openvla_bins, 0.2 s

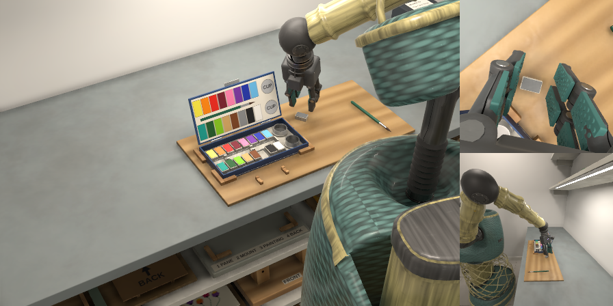R 186 -140 1720, 15 52 84, 91 27 -33, 38. Camera 1827, -1 -77 -64

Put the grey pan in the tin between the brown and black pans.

128 132 132 128 128 128 87
